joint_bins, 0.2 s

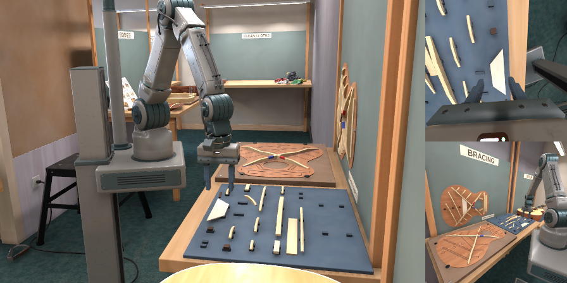R joints 56 24 -7 121 6 36 -139, 257 -367 97, 0 2 -100, -94 33 0, 55. Torso joints 564. Base. Camera 134 -1399 482, 10 97 -24, 99 -11 -3

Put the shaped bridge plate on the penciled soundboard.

133 130 128 125 128 128 121 126 128 128 128 128
